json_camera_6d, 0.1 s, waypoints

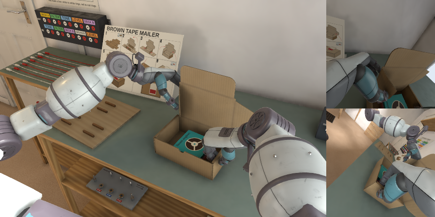R 170 158 858, 10 63 77, -81 -39 44, 4, tips 21 45 153, 28 68 154, 6 70 154. L 66 -33 974, 61 79 -1, -59 44 -68, 64, tips 21 -15 153, 30 -100 155, 5 -100 155. Base. Camera 710, -6 -80 -59
{"right": {"position": [0.170, 0.158, 0.858], "rotation": [-0.578, 0.665, -0.473, -0.810, -0.394, 0.435], "gripper": 0.004, "thumb": [0.021, 0.045, 0.153], "index": [0.028, 0.068, 0.154], "middle": [0.006, 0.070, 0.154]}, "left": {"position": [0.066, -0.033, 0.974], "rotation": [0.535, -0.417, -0.735, -0.586, 0.443, -0.678], "gripper": 0.064, "thumb": [0.021, -0.015, 0.153], "index": [0.030, -0.100, 0.155], "middle": [0.005, -0.100, 0.155]}, "base": [0.000, 0.000, 0.000]}

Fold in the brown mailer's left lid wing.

{"right": {"position": [0.171, 0.163, 0.862], "rotation": [-0.576, 0.666, -0.474, -0.811, -0.395, 0.431], "gripper": 0.000, "thumb": [0.025, 0.074, 0.141], "index": [0.029, 0.050, 0.147], "middle": [0.006, 0.062, 0.150]}, "left": {"position": [0.069, -0.031, 0.974], "rotation": [0.546, -0.408, -0.732, -0.583, 0.442, -0.682], "gripper": 0.052, "thumb": [0.022, -0.015, 0.153], "index": [0.030, -0.087, 0.155], "middle": [0.005, -0.087, 0.155]}, "base": [0.000, 0.000, 0.000]}
